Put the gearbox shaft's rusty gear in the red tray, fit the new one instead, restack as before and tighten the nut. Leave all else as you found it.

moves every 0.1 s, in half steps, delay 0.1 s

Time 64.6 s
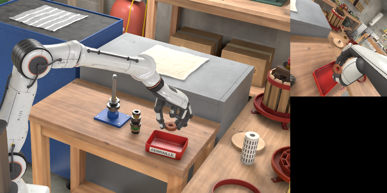C529 R537747644500600500597500523039t521538676i534597678m509599678r485561579l468560572e421655578

hold
hold
hold
R497496500
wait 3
R496506498
R491518494
R484538492t505540486m499479492
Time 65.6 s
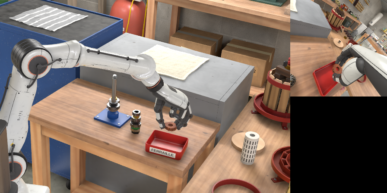C529 R537747644500600500597500523039t521538676i534597678m509599678r485561579l468560572e421655578

R482552489
R486564491
R492568496
R496556498
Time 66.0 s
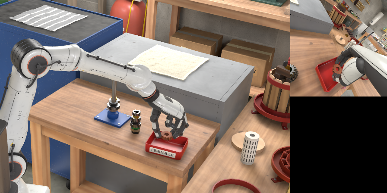C529 R534758642500600500597500523039t522538676i534597678m508599678r485561579l468560572e421655578

R497542500
R499524498
R497516500
hold
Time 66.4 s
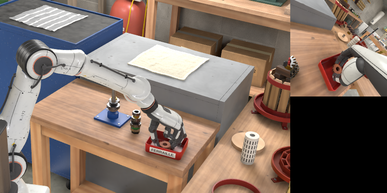C529 R533769642500600500597500523039t522538676i534597678m508599678r485561579l468560572e425657580

hold
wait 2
Rt504531490i498485496m500484494
R499498498t501511498i499495499m500495499
Rt500499500i500501500m500501500
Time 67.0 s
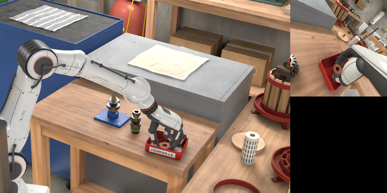C529 R533769642499600500597500523039t522538676i534597678m509599678r485561579l468560572e425657580

Rt500499500i500501500m500501500
R500498500t500499500i500502500m500502500
Rt500498500i500502500m500502500
Rt500496500i500504500m500504500
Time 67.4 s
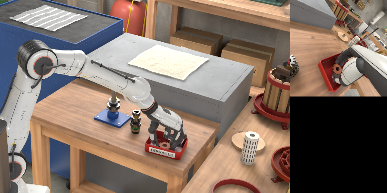C529 R533769642500600500597500523044t522535677i534600678m508602678r485561579l468560572e425657580

Ri500503500
Ri500501500m500501500
Ri500498500
Rt500500499r501500500l499500500
R499496498t500497500i500501500m500501500r501499502l500499502
R497484500m500500499r501495505l501496504
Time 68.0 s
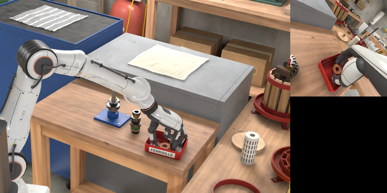C529 R533769642500600500597500523049t522532676i534601678m508604678r486561579l468560572e425657580

R497470500r500497509l502495506
R497448502i500501500r499499505l501499505
R497432510r499500503l501500504
R493430528500498500500m500500501r500500503l501500502
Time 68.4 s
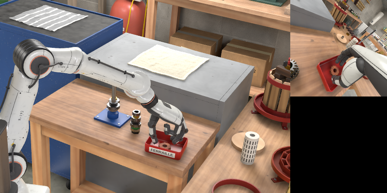C529 R533761642500600500597500523053t521529677i534603678m508604677r486557587l469556578e422656579

R490438547l501500502
R487442570500496500500r500500503l500500502
R483444585500494500500r500500503l500500502
R476450592500494500500r500500503l500500502
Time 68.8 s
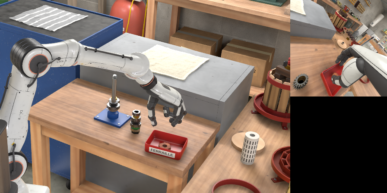C529 R531747654500600500597500525053t521529677i534604678m508604678r486557590l469556581e420655580

R469456595r500500503l501500503
R462468593500496500500
R457478594502494499500
R450488594503494500500
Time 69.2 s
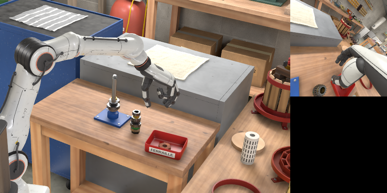C529 R524739675501600499596500528053t521529677i534604678m508604678r486557594l470556584e422658587

R443494592503494500500
R442498590
R441502588500496500500
R439510585501494502500
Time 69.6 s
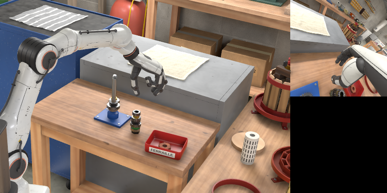C529 R512738696501600500595499531053t521529677i534604678m508604678r486557594l470556584e422660595

R438518581503494500500
R434526579503494500500
R433532574502494499500
R431542568
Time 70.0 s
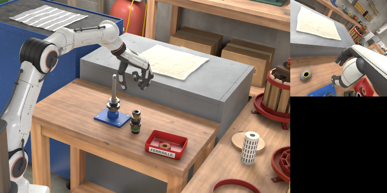C529 R499743714501600500594499535053t521529677i534604678m508604678r486557594l470556584e421665605

R431548561503496500500
R435550553501494502500
R443546544
R460534530503496500500
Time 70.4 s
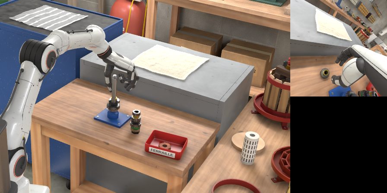C529 R484754727501600499592499538053t522529677i534604678m508604678r486557594l470556584e419669614

R475522516
R489508506
R497500500
hold
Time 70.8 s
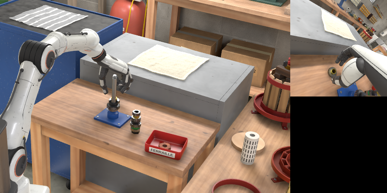C529 R479758731501600501592499540053t522529677i534604678m508604678r486557594l470556584e417671617

R500496497500500500500
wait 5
R500498497
hold
hold
R502498499
hold
R500500497
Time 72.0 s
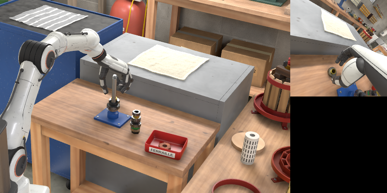C529 R480758731501600500592499540053t522529677i534604678m508604678r486557594l470556584e417671617

R500510497
R500524497
R499540498
R499550498
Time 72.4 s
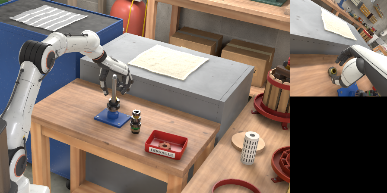C529 R480761731501600500592499540053t522529677i534604678m508604678r486557594l470556584e418672617

R499542498
R500524497t500503500i499497500m500497500
R500508497t500508500i499495500m500494500
R499502498t500510500i500495500
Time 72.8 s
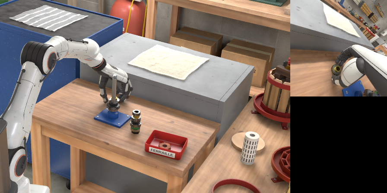C529 R480770731501600500592499540052t522529677i534603678m508603678r486557594l470556584e418673619

Rt500504500i500499500m500494500
Rt500500499i500499500m500499500
R500502497t501506498i499496499m500496498r500500498l500500499
Rt501513497i499493498m500494497r500500496l500500496
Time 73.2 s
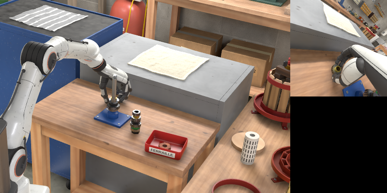C529 R480770731501600500592499540044t521534676i534600678m508598679r486557594l470556584e418673619

Rt501518496i499492498m500492497r500500496l501500496
Rr500500496l501501496
Rr500500496l501501496
Rt501516497r500500496
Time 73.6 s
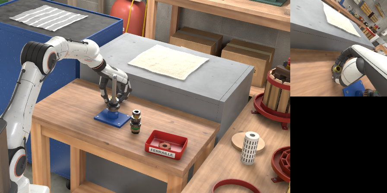C529 R480770730501600500592499540041t522535676i533598677m508597677r486557589l470556580e418673619

Rr500501496l500501497
Rr500501496l500501497
R502498499
R500488500r499501496l500501497
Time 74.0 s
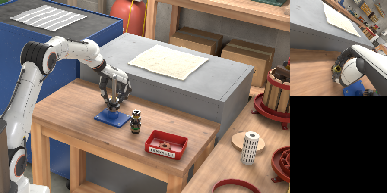C529 R480770730500600500592499540041t522535676i533598678m508597677r486558584l470558575e418673619

R499474498
R499450496
R500432490r500502499l500501499
R500422480
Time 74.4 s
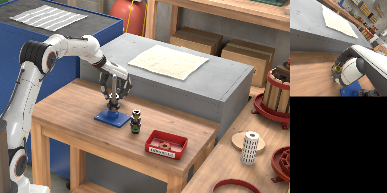C529 R480763730501600501592499540040t522536676i533598678m508597677r486558581l469559573e418672618

R500420473
R501414464r499502499
R499410458
R499404456
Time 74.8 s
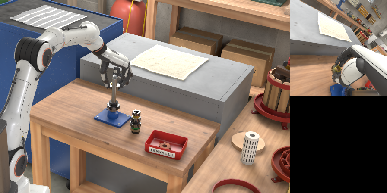C529 R480746724501600501592498539040t522536676i533598678m508597677r486561580l469560572e416666610

R499402456
R501404457
R501408457
R501418457
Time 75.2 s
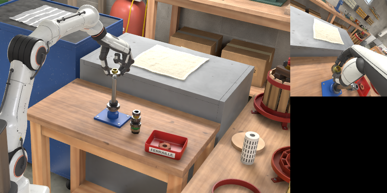C529 R480725715501600501592498539040t522536676i533598678m508597677r485561580l469560572e413660600

R501428457
R500450453
R501464447
R501482447
